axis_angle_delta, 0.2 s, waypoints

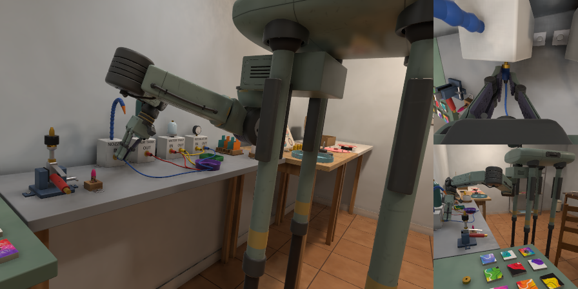R 693 131 53, 16 46 -88, 1 -89 -46, 14. Base. Camera -145 640 259, 61 -78 -14, -77 -63 9

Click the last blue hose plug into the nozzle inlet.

position: 1.2 0.0 -0.1; rotation: -0.09 -0.74 -0.66 0.8; gripper: 0.0
base: 0.0 0.0 0.0
